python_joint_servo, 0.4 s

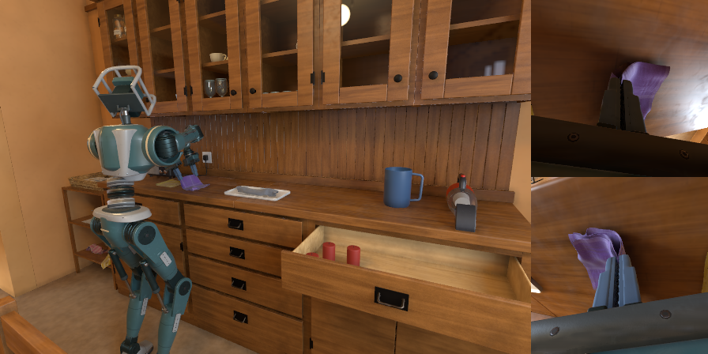R joints 99 -17 -108 75 -89 93 -90, 411 94 255, 21 -34 -92, 4 94 -34, 2. L joints 78 30 -79 78 93 -79 -137, 540 89 256, -1 -34 -94, -5 -94 34, 2. Torso joints 443. Base. Camera -829 -1259 599, 84 50 -20, 51 -86 -3
right.servo_j([1.721, -0.294, -1.887, 1.304, -1.548, 1.620, -1.572])
right.gripper.move(0.002)
left.servo_j([1.362, 0.518, -1.371, 1.361, 1.624, -1.380, -2.394])
left.gripper.move(0.002)
torso.move(0.443)
base.move(0.000, 0.000, 0.000)

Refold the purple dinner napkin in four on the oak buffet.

right.servo_j([1.646, -0.277, -1.884, 1.317, -1.640, 1.427, -1.504])
right.gripper.move(0.001)
left.servo_j([1.375, 0.504, -1.462, 1.344, 1.500, -1.439, -2.373])
left.gripper.move(0.003)
